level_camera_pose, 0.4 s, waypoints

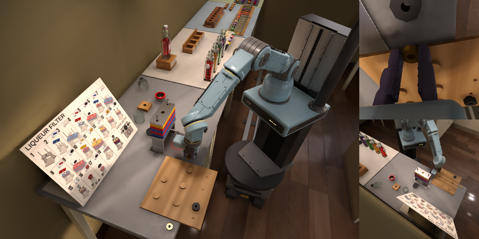R 60 799 617, 0 100 1, 94 1 -35, 20. Base. Camera 1689, 1 69 72, 100 -1 0
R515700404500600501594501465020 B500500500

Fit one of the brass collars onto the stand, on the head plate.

R505663420500600501594501465016
